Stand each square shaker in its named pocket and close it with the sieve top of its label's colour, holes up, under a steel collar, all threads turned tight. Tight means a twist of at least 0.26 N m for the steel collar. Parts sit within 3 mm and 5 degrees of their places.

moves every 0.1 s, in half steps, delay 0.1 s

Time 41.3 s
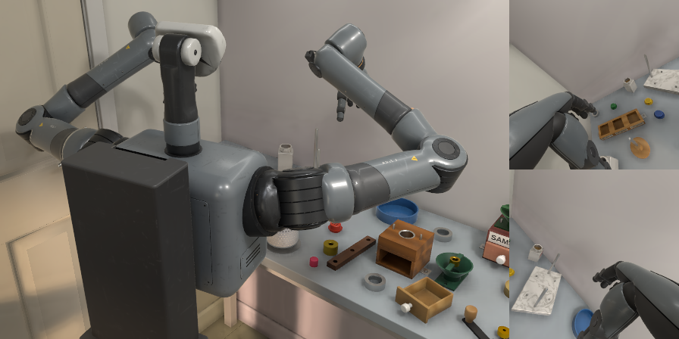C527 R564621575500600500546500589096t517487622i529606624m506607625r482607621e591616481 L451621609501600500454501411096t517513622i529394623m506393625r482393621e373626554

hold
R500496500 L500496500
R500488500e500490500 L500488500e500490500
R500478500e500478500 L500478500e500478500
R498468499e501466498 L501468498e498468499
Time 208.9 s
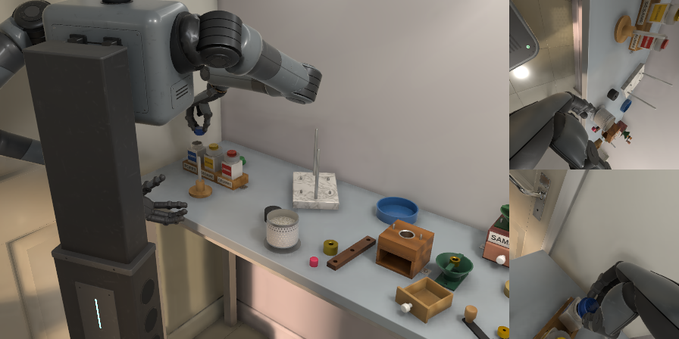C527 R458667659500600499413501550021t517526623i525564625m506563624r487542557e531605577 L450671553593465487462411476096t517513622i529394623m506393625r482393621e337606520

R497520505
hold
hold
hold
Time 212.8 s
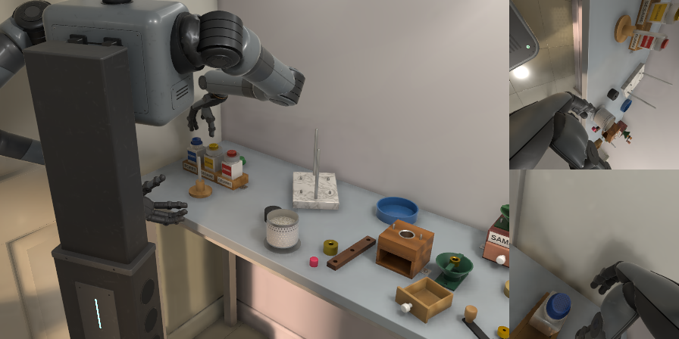C527 R461676675500600500430500571069t517504624i527589625m506590625r487540567e523608582 L450671552593465487462411476096t517513622i529394623m506393625r482393621e337606520

R532556587501564498500
R528558575501554498500
R519552553501538498500
R511544532503524499500
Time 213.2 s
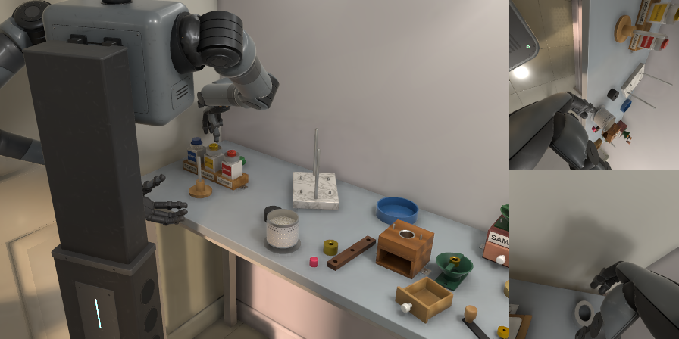C527 R467686691500600499462501593069t517504624i527589625m506590625r487540567e506613588 L450671553593465487462411476096t517513622i529394623m506393625r482393621e337606520

R506530513503512499500
hold
hold
hold
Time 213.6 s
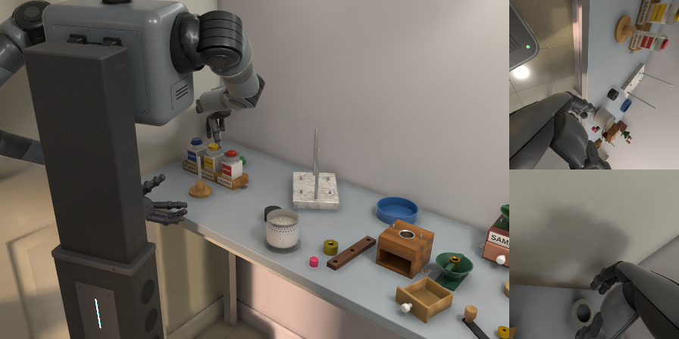C527 R469692695500600500473500596069t517504624i527589625m506590625r487540567e497613591 L450671553593465487462411476096t517513622i529394623m506393625r482393621e337606520

hold
R501514503t500504500i500496500m500495500
R501526503
R499532502t500504500i500496500m500495500
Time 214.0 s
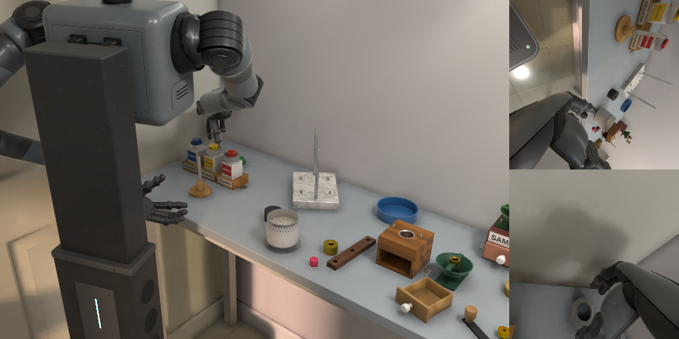C527 R469694695500600500473500596065t517506624i527587625m506587625r487540567e496613591 L450671553593465487462411476096t517513622i529394623m506393625r482393621e337606520

R500534500t500504500i500496500m500495500
R498528499t500504500i500496500m500495500
R498516499t500504500i500496500m500495500
R500508500t500504500i500495500m500495500
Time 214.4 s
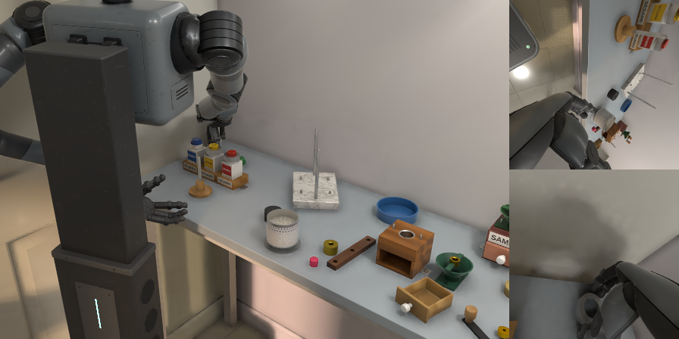C527 R469700695500600500473500596057t517510624i527583625m506582625r487540567e485611594 L450671553593465487462411476096t517513622i529394623m506393625r482393621e337606520

Rt500504500i500495500m500494500
Rt500504500i500495500m500494500
Rt500504500i500495500m500494500
Rt500499500i500495500m500500499
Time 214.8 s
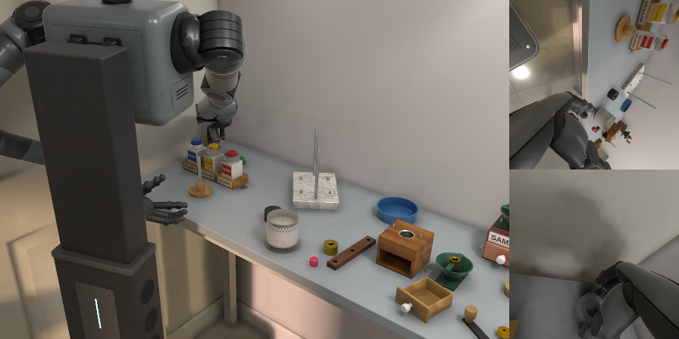C527 R469701695500600500473500596046t517514624i526577625m506576625r487540567e481609595 L450671553593465487462411476096t517513622i529394623m506393625r482393621e337606520

Ri499494500
Rt500503500i500499500m500497499
Rt501511499i500497499m500494499r500500498
R498502496t501518498i500495499m500492499r500500497
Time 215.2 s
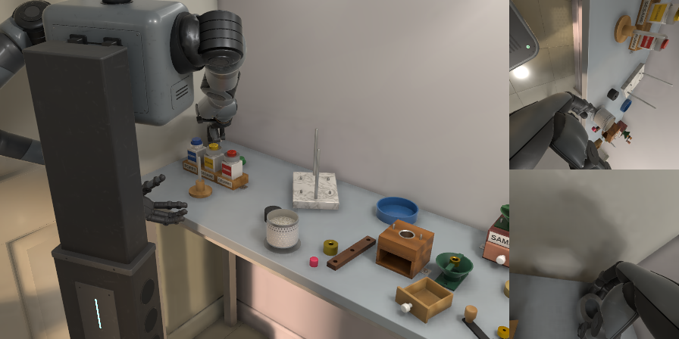C527 R469701695500600500473500596045t517512624i526574625m506574624r487540567e481609595 L450671553593465487462411476096t517513622i529394623m506393625r482393621e337606520

R493494496497498501500t501518497i499493498m500492498e528518489
R502476501500496500500t501518497i499492498m500491498r500500497e553528481
R510464503503496499500m500490498r500500497
R506464501502492501500r500500497
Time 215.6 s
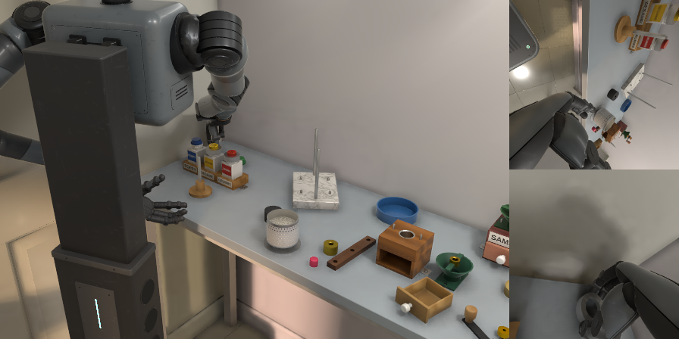C527 R469698695500600500471500596043t517515624i526574624m506574625r487540563e487612593 L450671553593465487462411476096t517513622i529394623m506393625r482393621e337606520

R497448489500476500500r500500497
R489422475500454500500
R483408455500436500500m500490497r500501497
R475410436499420502500
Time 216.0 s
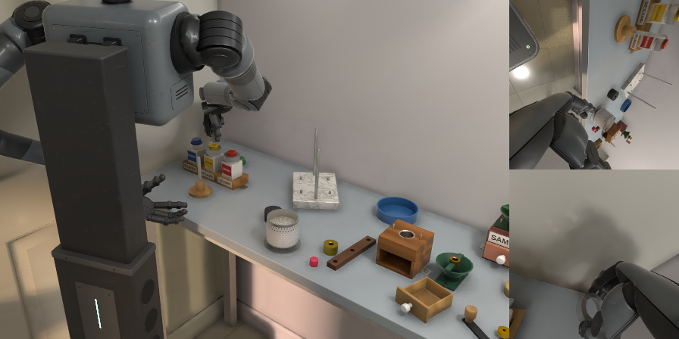C527 R468685692501600500449500586043t517515624i526574624m506574625r487540560e501614589 L450671553593465487462411476096t517513622i529394623m506393625r482393621e337606520

R468422416499412502500
R463432406499408502500r500501499
R462450403497418501500
R464466411497436501500
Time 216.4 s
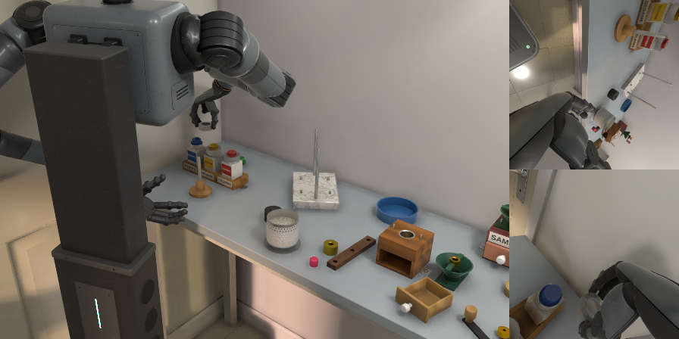C527 R461669674501600501408500540043t517515624i526574624m506574625r487542557e516610585 L450671552593465487462411476096t517513622i529394623m506393625r482393621e337606520

R471490432496458502500
R482512457496474502500
R492522479497488501500
hold
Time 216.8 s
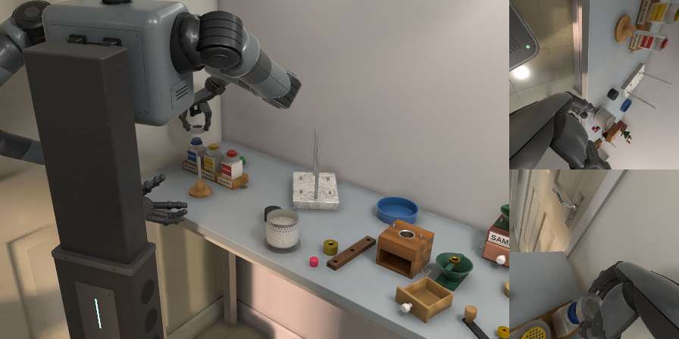C527 R456668661500600500401500513043t517515624i526574624m506574625r487542557e520610582 L450671552593465487462411476096t517513622i529394623m506393625r482393621e337606520

hold
hold
hold
R498510496
R496522495
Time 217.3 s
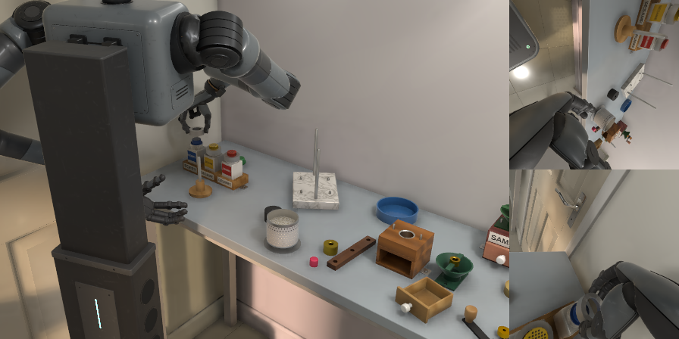C527 R456669661500600500401500512043t517515624i526574624m506574625r487542557e519611582 L450671553593465487462411476096t517513622i529394623m506393625r482393621e337606520

R497528498
R498526499
R499522497
R498516499
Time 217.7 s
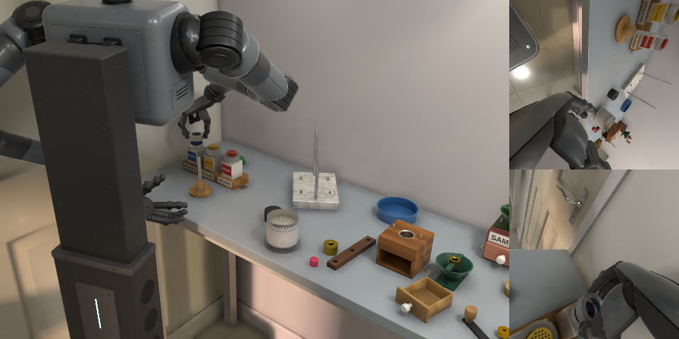C527 R455674661500600500401500512043t517515624i526574624m506574625r487542557e518612582 L450671553593465487462411476096t517513622i529394623m506393625r482393621e337606520

R500514500
R500512500
R500512500
R500510500
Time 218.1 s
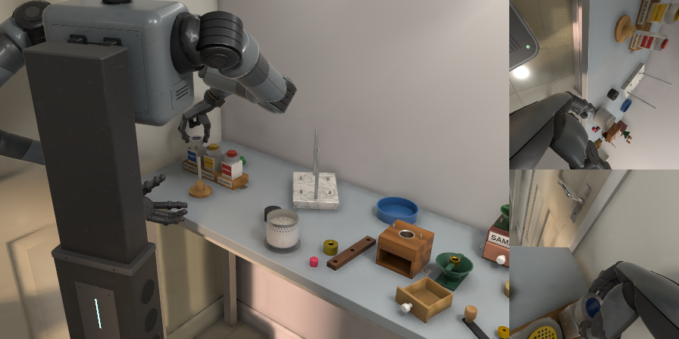C527 R455678660500600500401500512043t517515624i526573624m506574625r487542557e517613582 L450671552593465487462411476096t517513622i529394623m506393625r482393621e337606520

R500506500
hold
hold
R500500500500526500500t502521497i499491499m500489496r500501499
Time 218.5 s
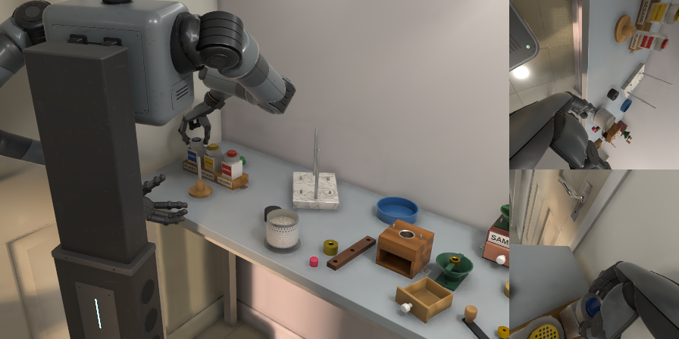C527 R455679660500600500401500512043t517514624i526573624m506574625r487542557e516614582 L450671553593465487462411476096t517513622i529394623m506393625r482393621e337606520

R500502500500556500500m500488496
R501502498500582500500
R501502498500598500500t503522496e499556427
R500502500500608500500
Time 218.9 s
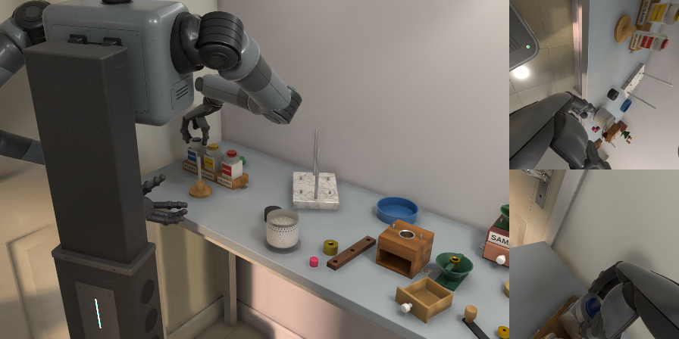C527 R455679661500600500416501554042t516515624i526573625m506573624r486543556e520618574 L450671553593465487462411476096t517513622i529394623m506393625r482393621e337606520

R499502502500610500500
R500502500501610498500
R500502500499610497500e416546469
R501502498498612499500e444514508
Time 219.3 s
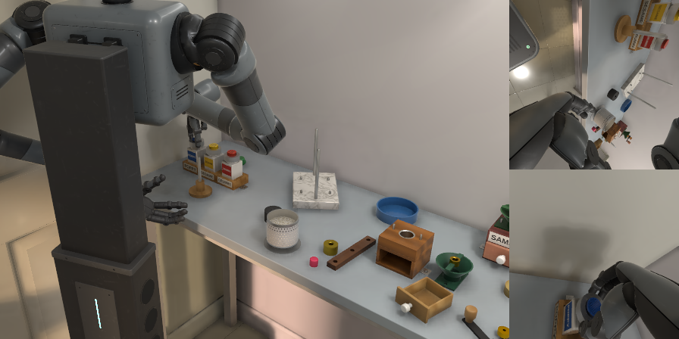C527 R455679661499600500481500598042t517515624i526573625m506574624r486543556e509632560 L450671553593465487462411476096t517513622i529394623m506393625r482393621e337606520

R503502499499610497500e457496537
R504502500499610497500
R503502499499606497500e407498535
R499502497498586499500e426488535
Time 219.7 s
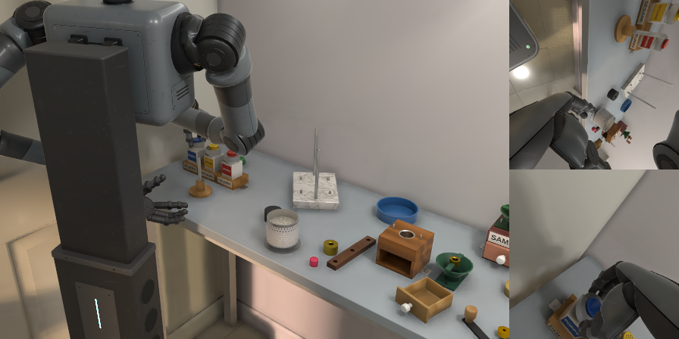C527 R456679661499600500558500582042t517515624i526573625m506573624r486543556e496634564 L450671553593465487462411476096t517513622i529394623m506393625r482393621e337606520

R498500496498560499500e458482536
R499500497498532499500
hold
hold
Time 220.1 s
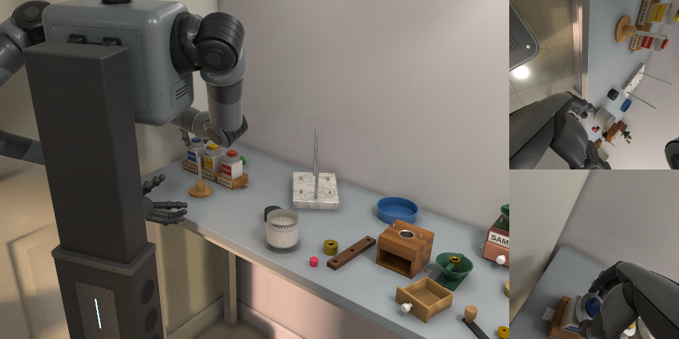C527 R456679661500600501584500555042t517515624i526573625m506573624r486543556e485631571 L450671553593465487462411476096t517513622i529394623m506393625r482393621e337606520

hold
R499500497498498499500t501516498i500493499m500491498e510498503
R499498497500496500500t500505500i500498500m500497500e518496506
R501498498499494502500t500499500i500501500m500501500e520496505
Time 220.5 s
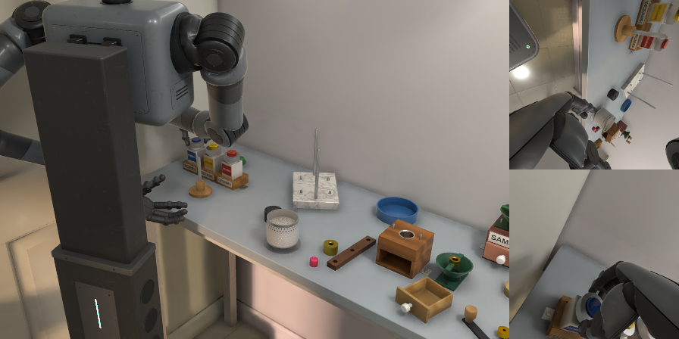C527 R456679661501600500583499556043t517515624i526574625m506574624r486543556e485631571 L450671553593465487462411476096t517513622i529394623m506393625r482393621e337606520

R501496498499488502500t500499500i500501500e522498502
R499496497500468500500t500498500i500502500m500502500
R499496497500446500500t500498500i500502500m500502500
R501496498499422502500t500495500i501507500m500507500r500499502e582496479
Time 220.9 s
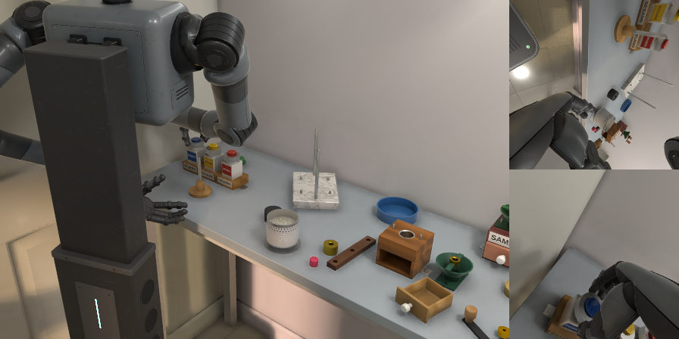C527 R456679661500600500572500569048t518512624i526576625m506576625r486543556e491631571 L450671553593465487462411476096t517513622i529394623m506393625r482393621e337606520

R502496501499404502500t499498500r500499505
R502496501502396501500t499500500i500504500m500504500r500497507
R502498501501394503500r500498507
R500498500501394503500t500502500r500499505
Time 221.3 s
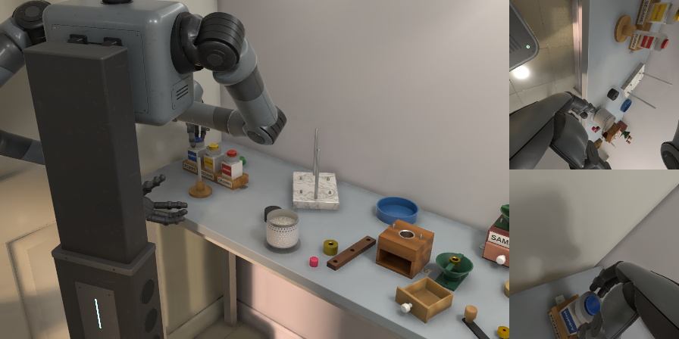C527 R456678661501600500510500599056t517510624i527582625m506582625r487541562e510628567 L450671552593465487462411476096t517513622i529394623m506393625r482393621e337606520

R499496502501394503500r500500503
R501498503501400503500
R502500504501406503500r500500501
R502500504499412502500
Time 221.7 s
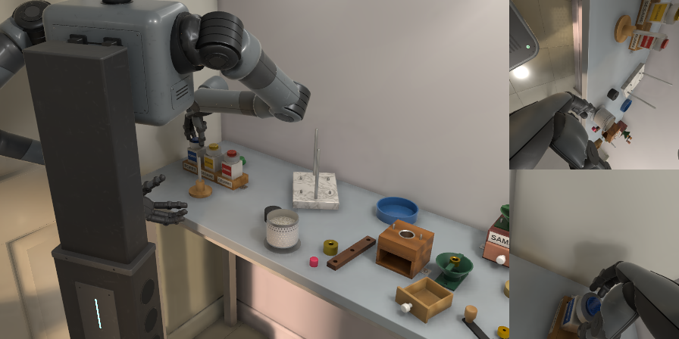C527 R456678661501600500438500579054t517511624i527582625m506582625r487540566e526615572 L450671552593465487462411476096t517513622i529394623m506393625r482393621e337606520

R501498505499418502500
R501498505500418500500
R496498502500412500500
R496498500499406502500
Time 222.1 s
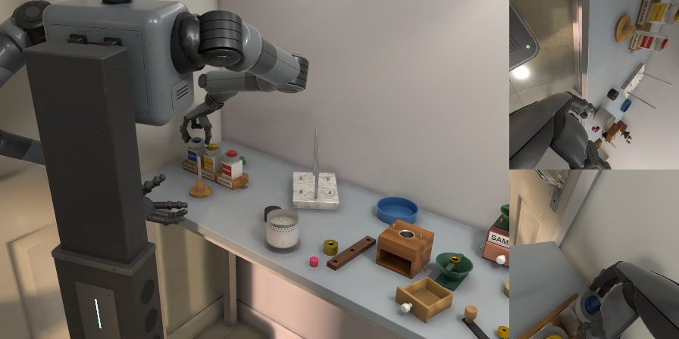C527 R457679661501600501404501528054t517511624i527582625m506582625r487540566e526601585 L450671553593465487462411476096t517513622i529394623m506393625r482393621e337606520

R496500500498400503500
R496502500499398502500
R494500499497416501500
R495498497498440499500
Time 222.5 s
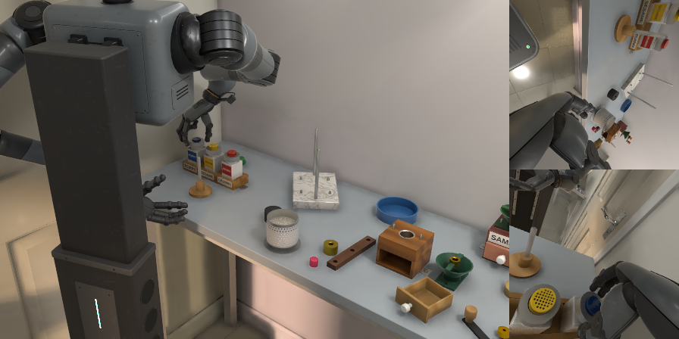C527 R456679661500600501410500457054t517511624i527582625m506582625r487540566e508600596 L450671553593465487462411476096t517513622i529394623m506393625r482393621e337606520

R498498496498466499500
hold
hold
hold
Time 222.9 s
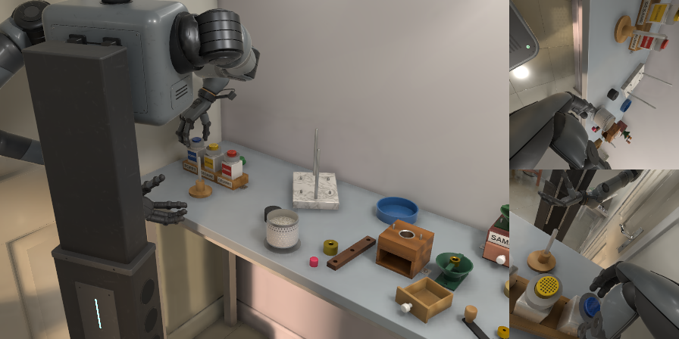C527 R456679661500600500420500439054t517511624i527582625m506582625r487540566e495598601 L450671552593465487462411476096t517513622i529394623m506393625r482393621e337606520

hold
R499500502500502500500t500505500i500495500m500495500
R501502503500504500500
R501502503500508500500t500499500i500495500m500495500
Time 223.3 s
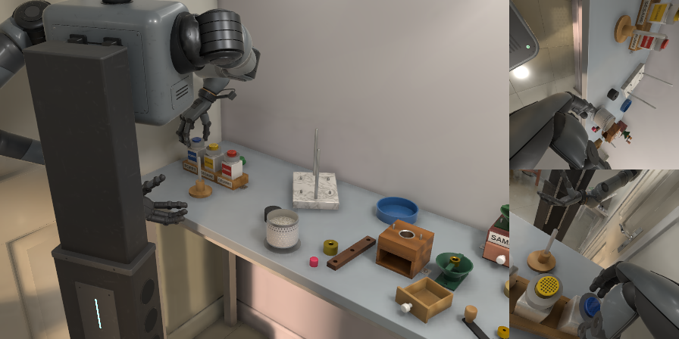C527 R456679661500600500420500440050t517513624i527580625m506579625r487540566e495598601 L450671553593465487462411476096t517513622i529394623m506393625r482393621e337606520

R501500503500512500500t500498500i499494500m500495500
R502500501500530500500i499494500m500495500
R501500498500554500500i500499500m500495500e586512472
R502500497500578500500m500495500
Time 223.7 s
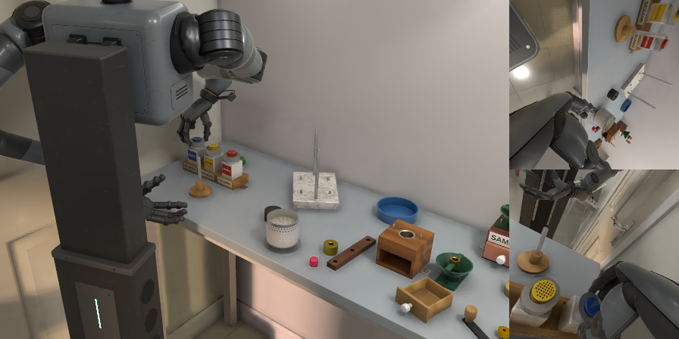C527 R455679662500600500411500455046t517511624i526574625m506574625r487540566e499599599 L450671553593465487462411476096t517513622i529394623m506393625r482393621e337606520

R504500498500594500500t500506499i500496499m500499499
R504500498500596500500t501511499i499493499m500498499r500500498
R500500496500590500500t501515498i499491498m500496498r500500497
R498500496500586500500e553514450
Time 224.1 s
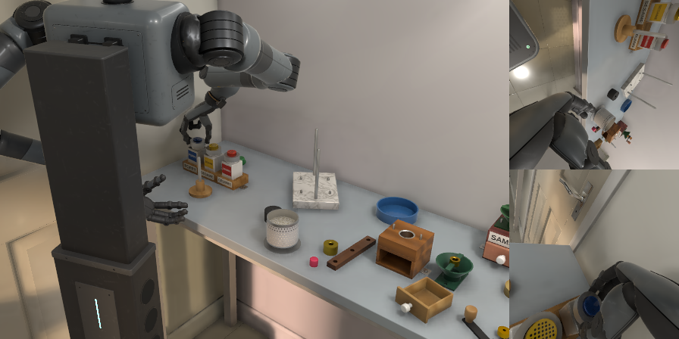C527 R456679661501600500402501519043t516513623i526574625m506572624r487540565e520601589 L450671552593465487462411476096t517513622i529394623m506393625r482393621e337606520

R498500496500584500500t502514498i499490498m500494498r500500497e533538445
R499500497502584501500m500494499r500500497
R498500499502588501500t503514499
R500500500502592501500r500500497
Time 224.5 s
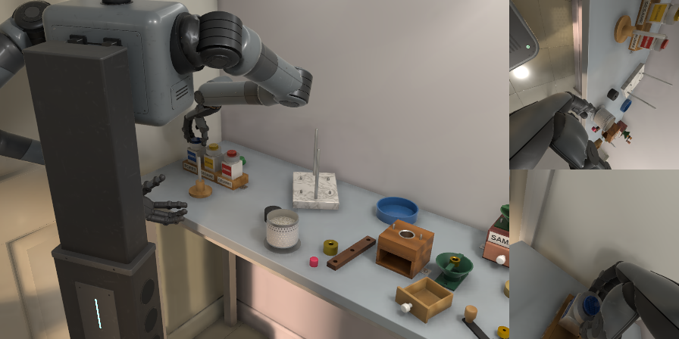C527 R456679661500600499431501573042t515514623i526574625m506571624r487540562e528608578 L450671553593465487462411476096t517513622i529394623m506393625r482393621e336606520

R500500500501598498500
R498500499501604498500
R498500499501606498500r500501498
R500498500499606497500e408542499
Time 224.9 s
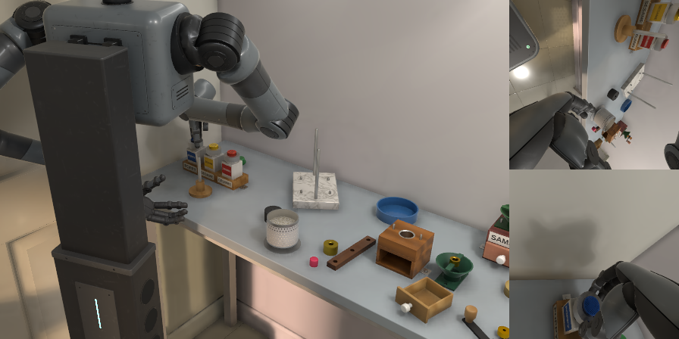C527 R456679661499600500497500600042t516514624i526574625m506571624r487540559e518625567 L450671553593465487462411476096t517513622i529394623m506393625r482393621e336606520

R500498500499604497500e411520521
R498498499499602497500t503514498r500501499
R498498499499584497500
R498498496499558497500
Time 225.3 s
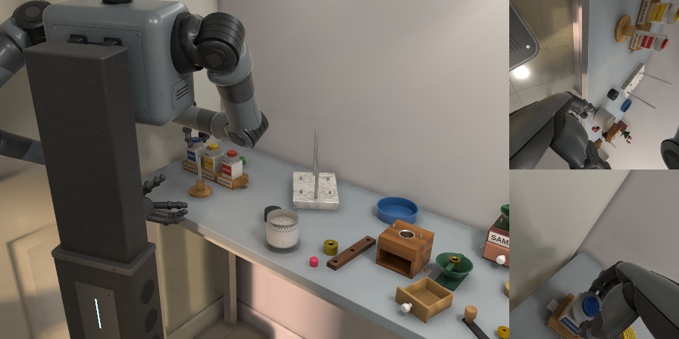C527 R456679661499600500566501575042t517514624i526574625m506571624r487542557e498631569 L450671553593465487462411476096t517513622i529394623m506393625r482393621e337606520

R499498497499532497500
hold
Rt501510499i499492499m500497499r500501499
hold
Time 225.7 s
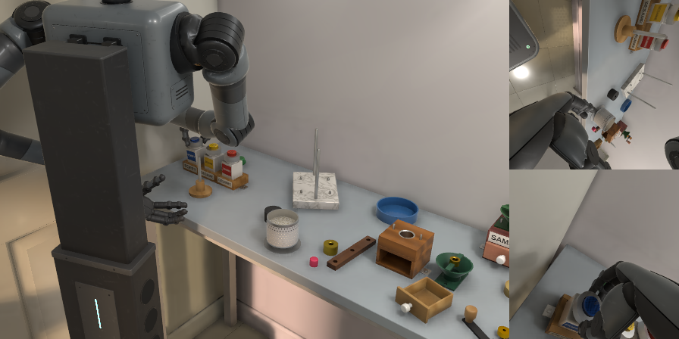C527 R456679661500600500579500561042t517514624i526574625m506571624r487542557e489631571 L450671553593465487462411476096t517513622i529394623m506393625r482393621e337606520

Rt501508499i499494499m500498499
R500498500500498500500t500503500i500497500m500499500
R500498500500496500500t500499500i500500499m500501500r500499501
R502498501500494500500t500499500i500501500
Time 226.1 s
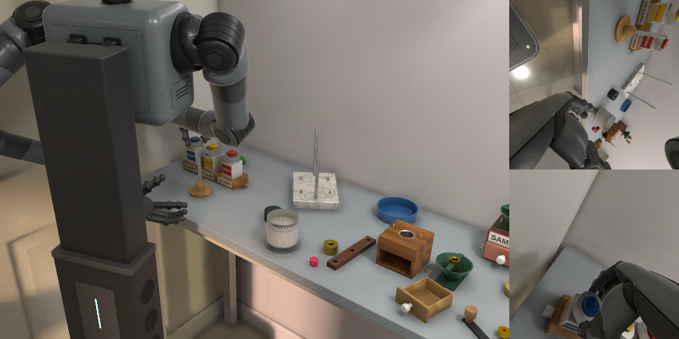C527 R456679661500600500579500562044t517513624i526575625m506572624r486543556e490631571 L450671553593465487462411476096t517513622i529394623m506393625r482393621e337606520

R502498501500490500500t500499500i500502500m500502500
R502496501500474500500t500498500i500502500m500502500e533498496
R502496501499452502500t500496500i501506500m500506500r500500501
R502498501499428502500t500498500m500508500r500499505
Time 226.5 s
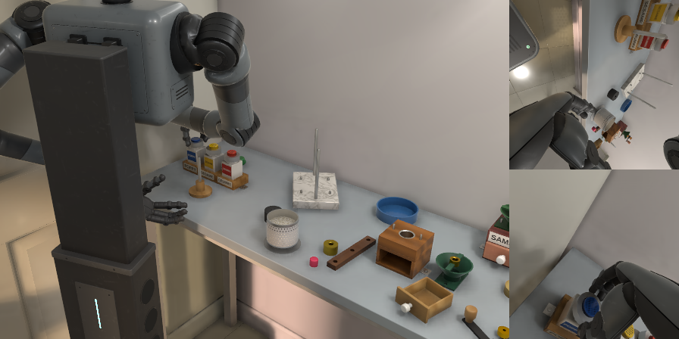C527 R456678661500600500569500573048t517511624i526577625m506574625r487542557e493631570 L450671553593465487462411476096t517513622i529394623m506393625r482393621e337606520

R500500500502412501500t500501500m500508500r500499505e590486481
R500498500502404501500m500504500r500499506
R500498500499400502500r500499505
R500498500499400502500e583448510
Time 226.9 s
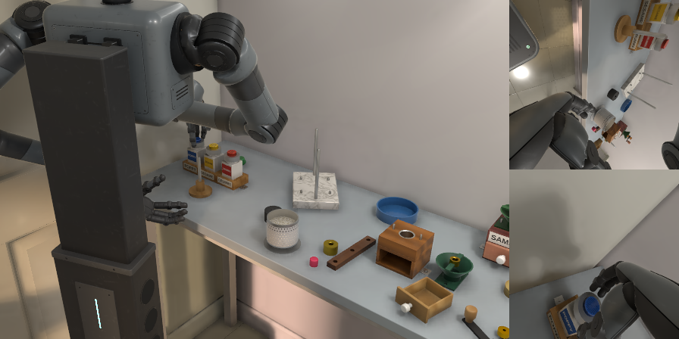C527 R456678661501600500510500599055t517511624i527582625m506582625r487541563e511628567 L450671552593465487462411476096t517513622i529394623m506393625r482393621e337606520

R500500500501400503500r500500502
R500500500501404503500
R499500502501408503500
R501500503499414502500
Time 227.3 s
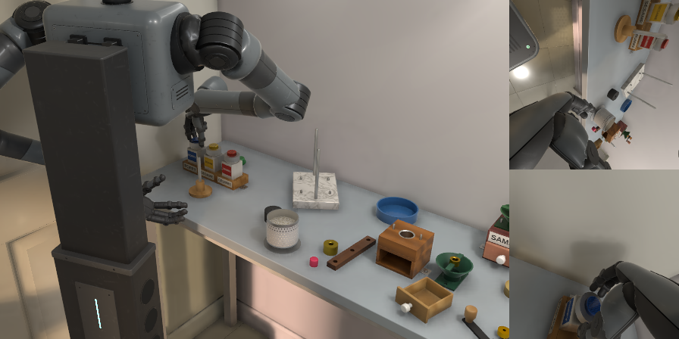C527 R456678661501600500441500581055t517511624i527582625m506582625r487540566e526615572 L450671552593465487462411476096t517513622i529394623m506393625r482393621e337606520

R501500503499418502500
R502500504499420502500
R499500502499418502500
R496500500499414502500
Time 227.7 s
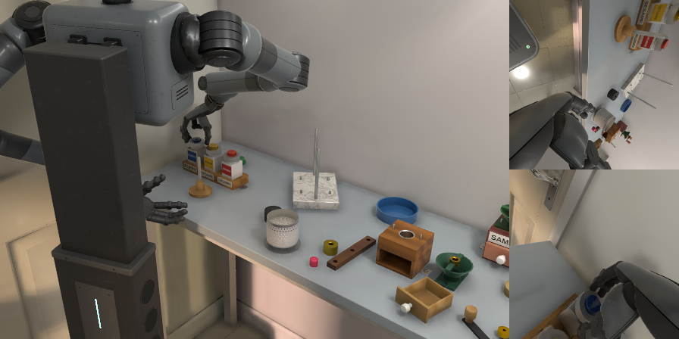C527 R457679661501600500405501533055t517511624i527582625m506582625r487540566e527600585 L450671553593465487462411476096t517513622i529394623m506393625r482393621e337606520

R496500500499408502500
R496500502499404502500
R496502500497420501500
R496502500497444501500
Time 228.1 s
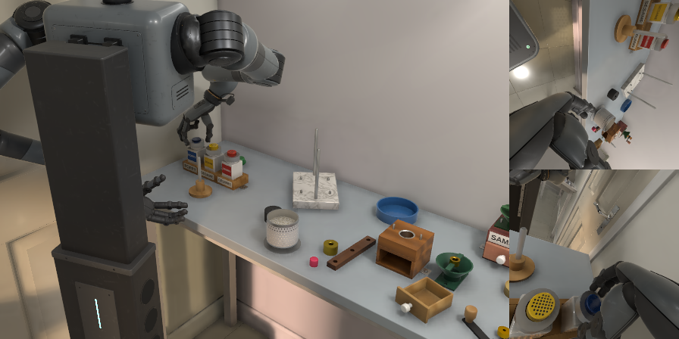C527 R456679662500600501406500467055t517511624i527582625m506582625r487540566e511600595 L450671553593465487462411476096t517513622i529394623m506393625r482393621e337606520

R498500499498470499500
hold
R504500498500498500500
hold
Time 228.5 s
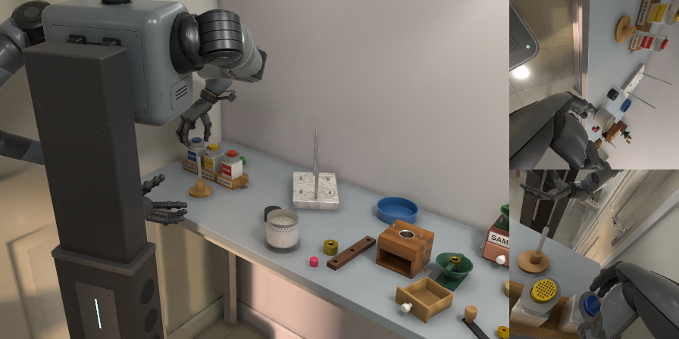C527 R456679661500600500414500450055t517511624i527582625m506582625r487540566e499598599 L450671553593465487462411476096t517513622i529394623m506393625r482393621e337606520

hold
R497500501501502498500t500502500i500498500m500498500
R497498501501504498500t500505500i500495500m500495500
R500498500500508500500m500495500
